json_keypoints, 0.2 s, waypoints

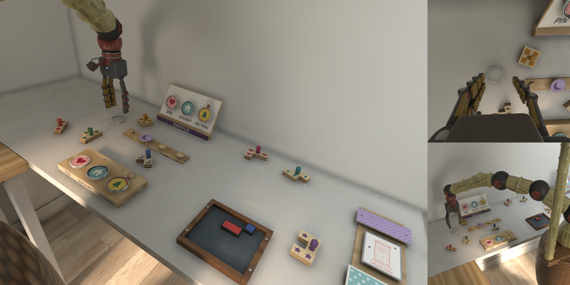R 687 498 868, -1 -1 -100, 5 -100 1, 70. Base. Camera 145 -280 1312, 72 43 -55, 57 -82 10
{"arm": {"points": [687.6, 499.2, 988.0, 684.5, 542.9, 867.5, 688.7, 452.8, 868.6]}, "base": [0.0, 0.0, 0.000]}

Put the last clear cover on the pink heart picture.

{"arm": {"points": [694.9, 505.2, 960.8, 692.8, 550.4, 840.9, 697.0, 460.4, 840.7]}, "base": [0.1, 0.1, 0.000]}
